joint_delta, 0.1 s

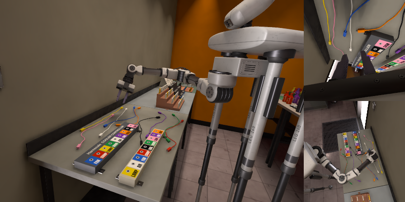R joints 86 95 -89 87 124 -73 88, 725 -278 159, 30 47 -83, -95 9 -30, 32. Torso joints 664. Base. Camera 741 717 449, -20 -94 -27, -98 19 8

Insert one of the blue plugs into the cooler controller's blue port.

R468471484464510532573500 B500500500
